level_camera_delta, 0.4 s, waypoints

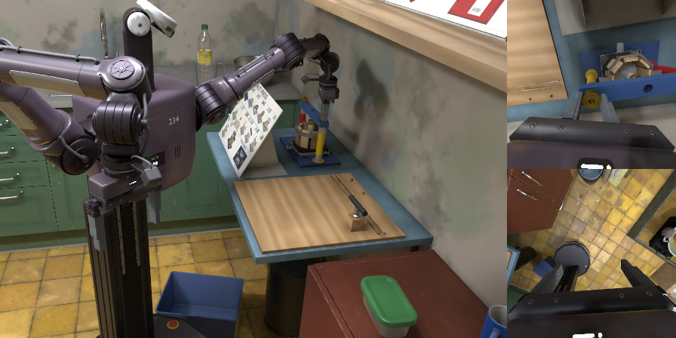R -204 503 718, 0 100 0, -64 0 -77, 110. L 300 639 1710, 0 100 0, -1 0 100, 33. Base. Camera 842, 2 46 89, 100 -5 0

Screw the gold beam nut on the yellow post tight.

R499500499500500500500 L499500499500499500512 B500500500
